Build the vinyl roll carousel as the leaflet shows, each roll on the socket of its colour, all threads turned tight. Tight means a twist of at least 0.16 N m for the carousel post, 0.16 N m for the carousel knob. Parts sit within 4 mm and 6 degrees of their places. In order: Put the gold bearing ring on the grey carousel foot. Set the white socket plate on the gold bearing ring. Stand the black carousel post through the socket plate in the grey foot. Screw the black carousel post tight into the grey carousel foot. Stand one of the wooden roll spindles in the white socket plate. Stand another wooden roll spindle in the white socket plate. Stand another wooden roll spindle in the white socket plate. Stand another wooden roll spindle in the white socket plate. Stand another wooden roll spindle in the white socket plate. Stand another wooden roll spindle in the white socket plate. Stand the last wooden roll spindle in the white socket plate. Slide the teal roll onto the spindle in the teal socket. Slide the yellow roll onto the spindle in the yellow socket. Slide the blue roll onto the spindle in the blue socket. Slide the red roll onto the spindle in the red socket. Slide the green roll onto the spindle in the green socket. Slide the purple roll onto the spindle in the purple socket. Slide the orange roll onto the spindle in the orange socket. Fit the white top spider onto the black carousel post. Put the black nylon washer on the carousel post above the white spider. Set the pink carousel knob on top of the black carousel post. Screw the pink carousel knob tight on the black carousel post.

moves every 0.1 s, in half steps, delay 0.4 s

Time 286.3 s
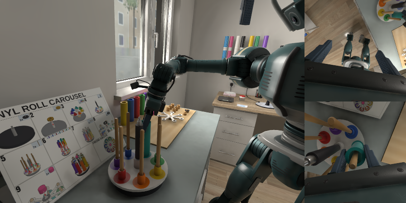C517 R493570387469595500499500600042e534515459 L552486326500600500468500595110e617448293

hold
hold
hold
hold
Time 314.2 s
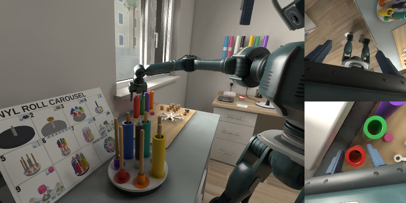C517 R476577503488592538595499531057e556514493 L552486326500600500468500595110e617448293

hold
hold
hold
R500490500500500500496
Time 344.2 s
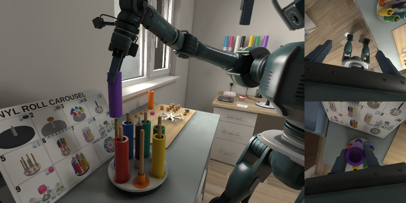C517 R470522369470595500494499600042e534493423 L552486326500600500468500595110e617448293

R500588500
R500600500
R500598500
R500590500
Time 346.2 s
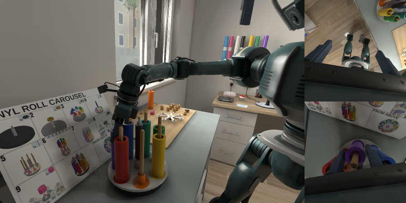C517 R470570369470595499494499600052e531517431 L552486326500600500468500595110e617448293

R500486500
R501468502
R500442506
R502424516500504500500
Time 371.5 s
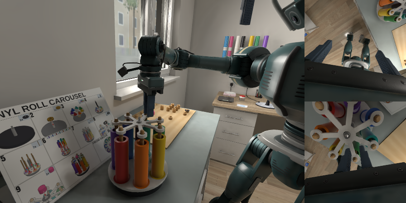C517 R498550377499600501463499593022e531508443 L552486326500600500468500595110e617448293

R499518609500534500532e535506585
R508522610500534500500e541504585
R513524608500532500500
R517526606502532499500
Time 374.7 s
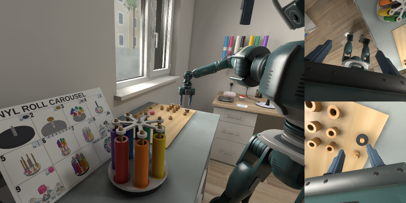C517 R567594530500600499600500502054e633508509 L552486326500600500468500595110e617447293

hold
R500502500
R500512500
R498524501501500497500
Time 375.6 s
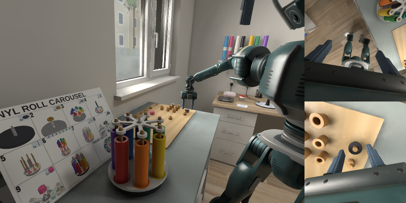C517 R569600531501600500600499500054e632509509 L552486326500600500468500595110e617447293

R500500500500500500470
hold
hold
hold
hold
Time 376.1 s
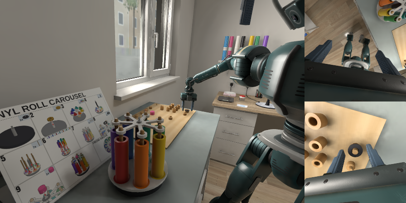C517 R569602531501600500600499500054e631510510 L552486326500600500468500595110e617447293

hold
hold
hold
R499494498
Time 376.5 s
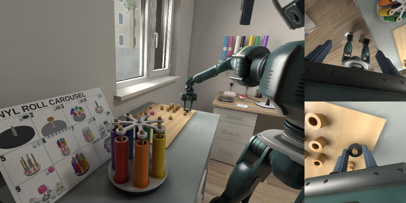C517 R569602531501600500600499500034e631510510 L552486326500600500468500595110e617447293

R499484498e508502497
R500476500
R496468501
R480454497500496500500
R460442489500490500500
R436440476500482500500e469494509
R420448467500478500500e452504513
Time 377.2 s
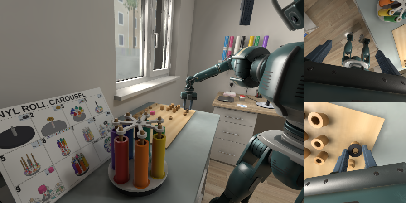C517 R569599531501600500600499500034e632510509 L552486326500600500468500595110e617448293

R414456457500476500500e443504514
R415464448500476500500e438502512
R416468439500474500500e433502509
R420472433500474500500e434508507
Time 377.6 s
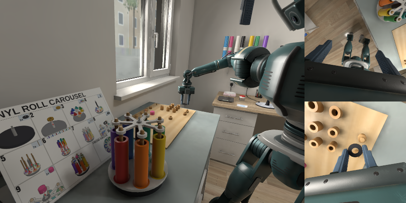C517 R561588528501600500600499507034e629507510 L552486326500600500468500595110e617448293

R424472430498474501500e436512504
R427474427498474501500
R430476423500474500500
R433478420500474500500
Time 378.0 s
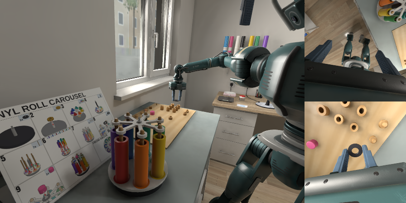C517 R543580518501600501597499525034e616508512 L552486326500600500468500595110e617448293

R436478417500474500500
R440478415500474500500
R443478414500476500500
R445478412498474501500
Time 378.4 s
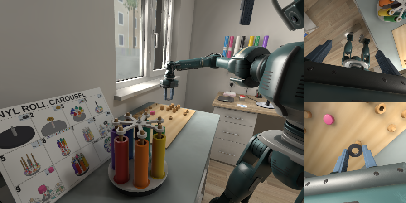C517 R526573500501600501589499546034e597510512 L552486326500600500468500595110e617448293

R446478409498474501500
R448478408500474500500
R452478409500474500500
R455478406501474502500e427498456
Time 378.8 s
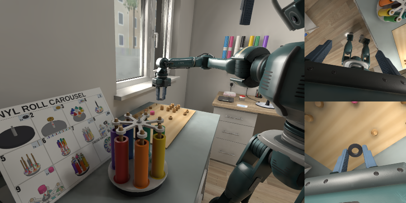C517 R513568482501600501579499561034e581512508 L552486326500600500468500595110e617448293

R457480405501474502500e430494453
R459478404498474501500
R463478403498474501500
R465478402500474500500
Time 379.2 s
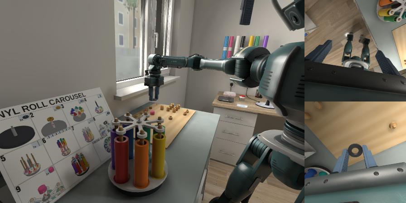C517 R502563462501600501565499576034e564513499 L552486326500600500468500595110e617447293

R468478399500474500500
R470478400500474500500
R474478399500474500500
R478478397500474500500
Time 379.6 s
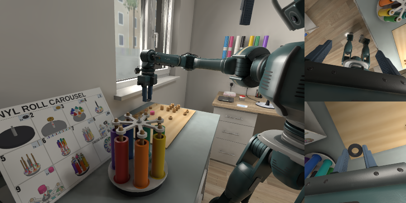C517 R495559444500600501551499586034e553513490 L552486326500600500468500595110e617448293

R482480398499474503500
R486480397499474503500
R492480395500474500500
R498480394500474500500
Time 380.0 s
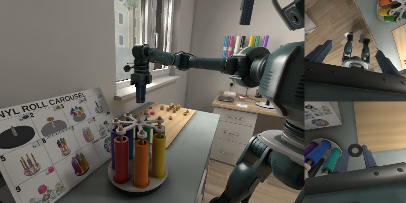C517 R488554422500600502533498594034e541511474 L552486326500600500468500595110e617448293

R507484395500474500500
R512486398498474501500
R519490406498476501500
R522496420498480501500
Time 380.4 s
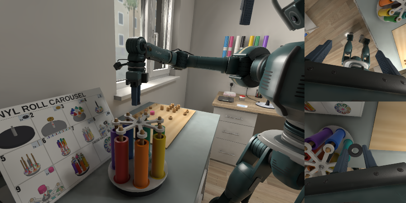C517 R485549397500600502512498599034e532508450 L552486326500600500468500595110e617448293

R520504444500486500500
R515510465500490500500
R507508485
hold
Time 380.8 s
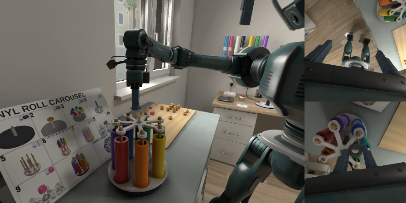C517 R488546378500600501495499600034e531506437 L552486326500600500468500595110e617448293

hold
R501512502
R503524501
R500528500501500502500
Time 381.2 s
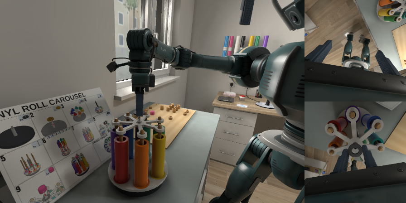C517 R491547369499600501487499599034e531507431 L552486326500600500468500595110e617448293

R500524500
R500522500
R500518500
R500510500
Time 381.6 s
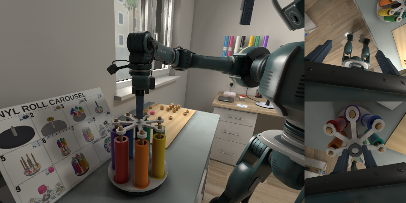C517 R491551369499600501487499599034e531509432 L552486326500600500468500595110e617448293

hold
hold
R500500500500500500511
hold
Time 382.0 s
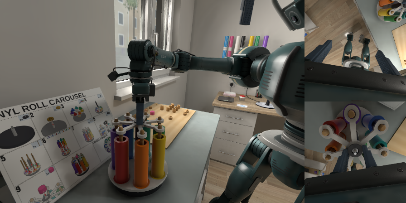C517 R491555369499600501487498599034e531510432 L552486326500600500468500595110e617448293

hold
hold
hold
hold
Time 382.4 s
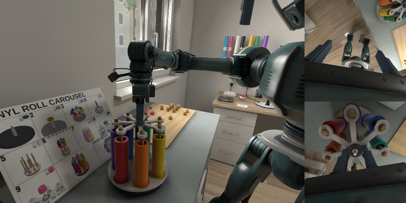C517 R491555369499600501487498599040e531510433 L552486326500600500468500595110e617448293

R500488500
R499474503
R495462517500504500500
R493464539500510500500
R488480568500516500500
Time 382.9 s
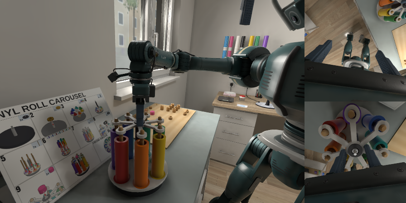C517 R491555369499600501487498599045e531510433 L552486326500600500468500595110e617448293

R485498588500520500500
R485514601499522498500
R486522603499524498506
R489530604500524500500e520508584
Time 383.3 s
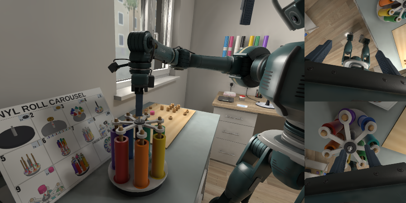C517 R490548375498600501492499600045e531507435 L552486326500600500468500595110e617448293

R492534603500524500500
R494534602500522500500
R497538603502522499500
R499538603502522499500
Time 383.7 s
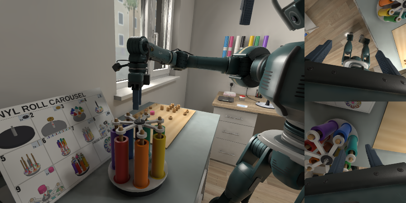C517 R487551396499600501509499600051e533509452 L552486326500600500468500595110e617448293

R503538601500524500500
R504538600500524500500
R504540600500522500500
R506540600500522500500
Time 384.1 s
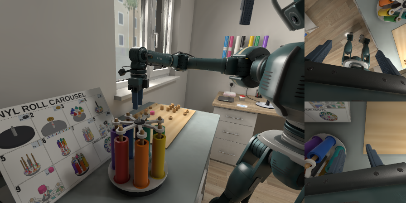C517 R486560421499600501528499596051e540513473 L552486326500600500468500595110e617448293

R509538601500522500500
R511538602500522500500
R513538602500524500500
R516540598502524499500
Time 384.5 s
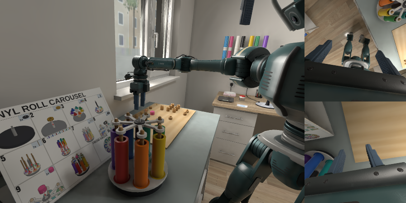C517 R487569442499600501544500590051e549516486 L552486326500600500468500595110e617448293

R519540599502524499500
R521538599500522500500
R523538598500522500500
R525540599500522500500
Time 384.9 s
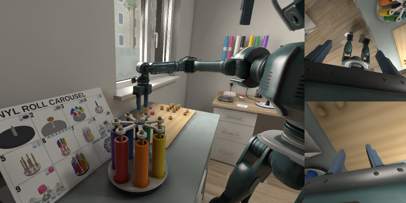C517 R489576461500600500557500582051e556517493 L552486326500600500468500595110e617448293

R526538597500522500500
R528538596500524500500
R530538594500522500500
R529536587500520500500
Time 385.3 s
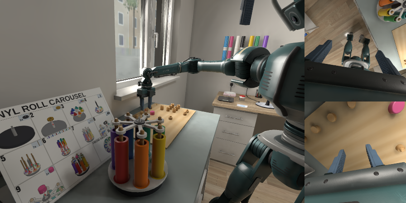C517 R494585483500600501570499571051e565518500 L552486326500600500468500595110e617448293

R527530575500518500500
R520522556500514500500
R515516535502510499500
R506508517
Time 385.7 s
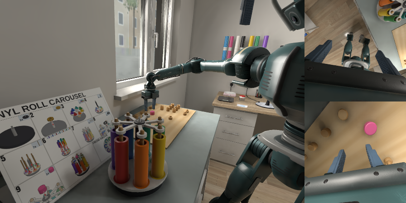C517 R500593503501600500581500559051e572517504 L552486326500600500468500595110e617448293

hold
R500500500
hold
R500502500
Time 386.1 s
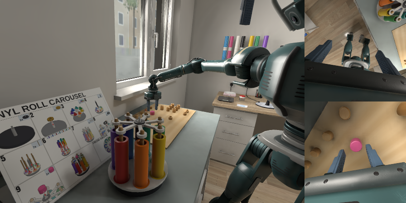C517 R504598514501600500586499550051e574517505 L552486326500600500468500595110e617448293

R501516502
R501530502498500501500
R501534502
R500528500
R498516501
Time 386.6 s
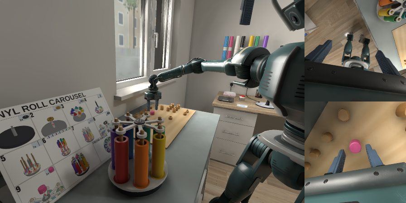C517 R504598514501600500586499551051e574517505 L552486326500600500468500595110e617448293

hold
R500502500
R500500500501500502468
R500500500
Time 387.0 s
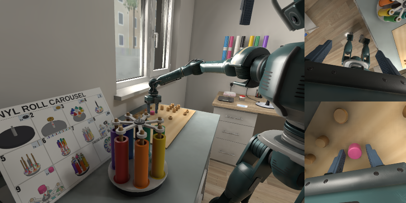C517 R504605514501600499586500551051e572519504 L552486326500600500468500595110e617448293

hold
hold
hold
hold
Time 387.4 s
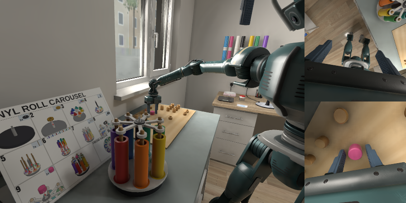C517 R504605514500600500586500551045e572520504 L552486326500600500468500595110e617448293

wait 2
R500494500
R501486497500498500500
R500466487500494500500
R496448472500490500500
R494436447500484500500
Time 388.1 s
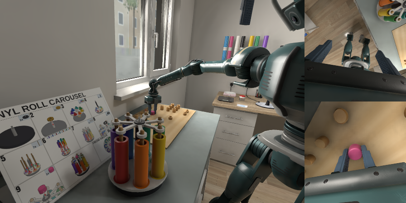C517 R504605514500600500586500551031e572520504 L552486326500600500468500595110e617448293

R494434424499476498500
R493440411499470498500
R491446405500468500500
R490450402500468500500
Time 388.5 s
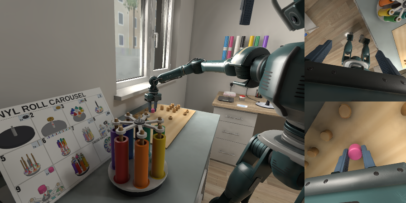C517 R504597510500600500583500555031e575516506 L552486326500600500468500595110e617448293

R491456399500466500500
R490460397500466500500e469498486
R491460399500466500500e463498481
R490460397499466498500e457500475
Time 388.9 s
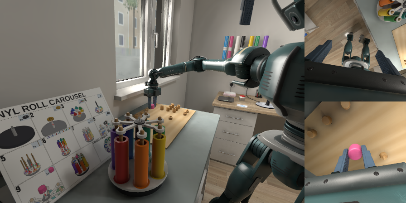C517 R502584491500600501569500572031e575515505 L552486326500600500468500595110e617448293

R490464397499466498500e454498472
R490464395498466501500e452498466
R490462395498466501500
R490464397500466500500
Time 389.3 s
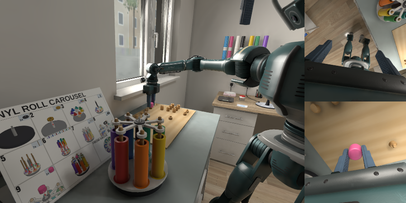C517 R500576472499600501552500586031e570515503 L552486326500600500468500595110e617447293

R490464397500466500500
R490462397500466500500
R490462397500466500500
R490464397500466500500
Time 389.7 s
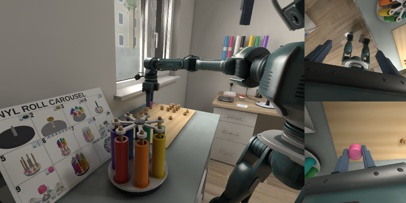C517 R498567450499600501528500596031e559515495 L552486326500600500468500595110e617448293

R490464397500466500500
R490464397498466501500
R490464397498464501500
R490466397500464500500
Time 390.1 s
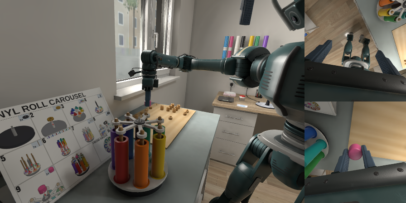C517 R496559428499600501503499600031e547514483 L552486326500600500468500595110e617448293

R492466395500466500500e469474409
R491470393501466502500
R490474395501466502500
R491484403500468500500
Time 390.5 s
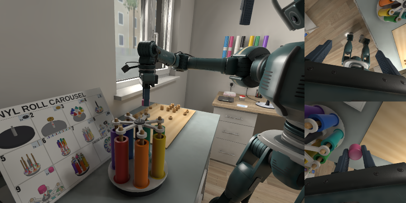C517 R494551406499600501477499597031e537512467 L552486326500600500468500595110e617448293

R492496414498472501500
R495510438498480501500
R497518467501488502500
R498514488
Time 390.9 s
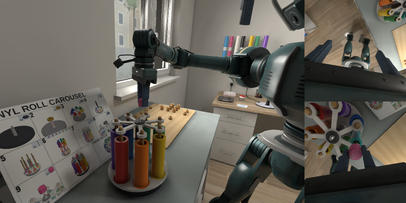C517 R493545383499600501453498588031e532507445 L552486326500600500468500595110e617448293

hold
hold
R498512501497500499500
R498524501
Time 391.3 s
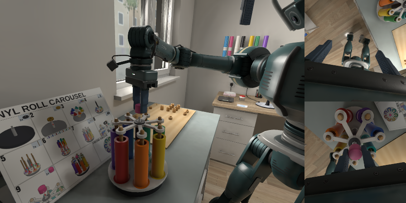C517 R491546369498600502439498579031e531506431 L552486326500600500468500595110e617448293

R498528501499500498500
R500524500
R500514500
hold
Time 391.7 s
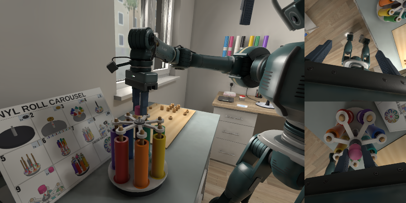C517 R491547369498600501439498579031e531507432 L552486326500600500468500595110e617448293

hold
R500504500500546500500
R500504500500592500500
R500504500500612500500
